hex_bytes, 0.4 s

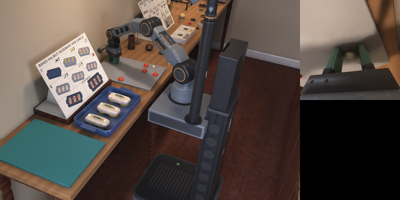R -166 1088 2021, 0 100 0, -70 1 71, 41. Base. Camera 1993, 4 56 83, 100 -6 0

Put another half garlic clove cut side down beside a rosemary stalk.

802801805800800800C78800800800
